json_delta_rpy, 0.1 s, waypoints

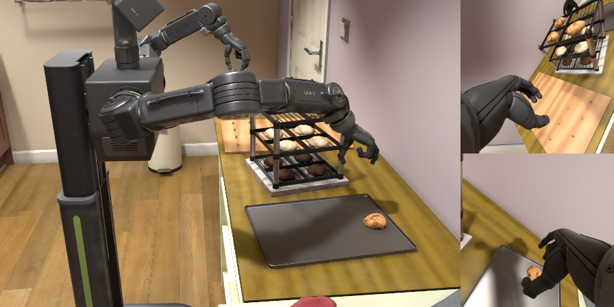R 661 -149 1001, -1 0 -100, 100 -2 -1, 43, tips 13 1 99, 13 77 100, 5 37 62, -8 34 56, -18 33 50. L 353 392 1128, 0 0 -100, -95 32 0, 33, tips 12 -17 105, 20 -62 105, 5 -62 105, -8 -34 55, -18 -33 50. Camera 319 -1362 1551, 0 92 -39, 100 -1 -1

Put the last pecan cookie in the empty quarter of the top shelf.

{"right": {"position": {"x": 26.8, "y": -74.9, "z": -76.8}, "rotation": {"roll": -0.6, "pitch": -0.1, "yaw": -19.1}, "thumb": {"thumb_x": -0.2, "thumb_y": 0.9, "thumb_z": 0.5}, "middle": {"middle_x": 0.0, "middle_y": 0.0, "middle_z": -0.8}, "ring": {"ring_x": -0.1, "ring_y": -0.5, "ring_z": -1.5}, "little": {"little_x": 0.2, "little_y": 0.0, "little_z": 0.0}}, "left": {"position": {"x": -0.6, "y": -0.9, "z": 0.0}, "grip": 0.40, "thumb": {"thumb_x": 0.2, "thumb_y": -0.7, "thumb_z": 0.0}, "index": {"index_x": 0.0, "index_y": -0.9, "index_z": -0.1}, "middle": {"middle_x": 0.0, "middle_y": -0.1, "middle_z": 0.0}, "ring": {"ring_x": -0.1, "ring_y": -0.2, "ring_z": 0.0}, "little": {"little_x": 0.2, "little_y": 0.0, "little_z": 0.1}}}
